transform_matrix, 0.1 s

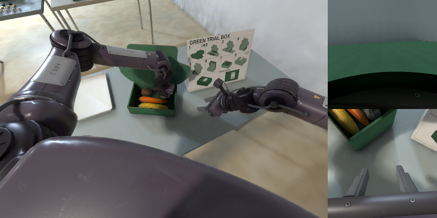R 470 -60 948, 29 49 -82, 92 -38 10, 50. L 551 165 825, 20 2 -98, 10 -100 0, 55. Base. Camera 120 21 1440, 47 16 -87, 32 -95 0
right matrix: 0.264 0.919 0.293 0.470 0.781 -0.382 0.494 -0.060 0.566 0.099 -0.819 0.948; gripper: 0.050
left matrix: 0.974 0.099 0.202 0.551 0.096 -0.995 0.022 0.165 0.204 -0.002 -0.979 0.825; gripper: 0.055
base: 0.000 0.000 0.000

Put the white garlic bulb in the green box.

right matrix: 0.264 0.919 0.293 0.471 0.782 -0.382 0.493 -0.060 0.565 0.099 -0.819 0.948
left matrix: 0.974 0.099 0.203 0.552 0.096 -0.995 0.022 0.165 0.204 -0.002 -0.979 0.825; gripper: 0.070
